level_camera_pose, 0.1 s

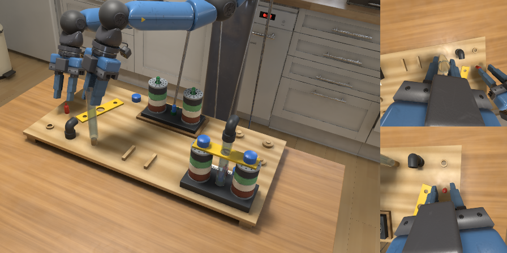R -338 642 962, -11 88 -46, -97 0 24, 32. L -216 550 824, -26 93 -27, -72 0 69, 27. Base. Camera 741, 5 60 80, 100 -8 0
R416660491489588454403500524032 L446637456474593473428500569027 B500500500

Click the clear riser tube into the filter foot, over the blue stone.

L450634459474593473428501569017
